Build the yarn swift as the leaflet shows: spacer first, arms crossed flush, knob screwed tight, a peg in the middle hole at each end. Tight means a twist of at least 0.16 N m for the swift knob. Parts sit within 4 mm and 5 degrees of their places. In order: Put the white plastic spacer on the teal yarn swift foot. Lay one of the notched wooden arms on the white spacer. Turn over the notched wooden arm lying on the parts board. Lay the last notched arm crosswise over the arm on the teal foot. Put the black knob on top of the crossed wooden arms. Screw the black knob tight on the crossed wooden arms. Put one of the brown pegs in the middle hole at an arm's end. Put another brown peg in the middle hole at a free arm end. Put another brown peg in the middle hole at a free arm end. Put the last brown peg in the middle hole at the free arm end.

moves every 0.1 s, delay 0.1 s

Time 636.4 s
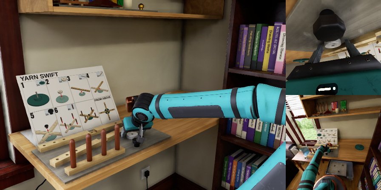C516 R494621500475574562407499464071

R500499500500500500460
R500500500500500500490
R500499500500500500490
R501494500500500500490
R501485500
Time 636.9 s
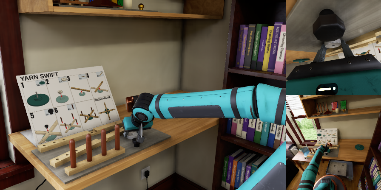C516 R494621500475574562407499464049

R504472505
R509460514
R516453527501501500500
R524452539501503500500
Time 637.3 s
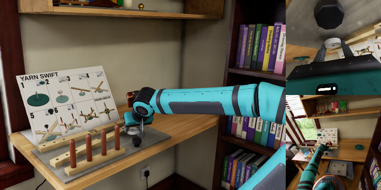C516 R495615502475574562407499464049

R530455549501504499500
R534460556501504499500
R536465560501504499500
R539470564501505500500
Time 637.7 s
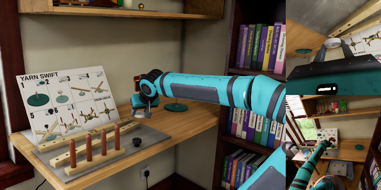C516 R502600515477574563406499466049

R542476568501506500500
R544481571501507500500
R546487573501507499500
R546492573501507499500
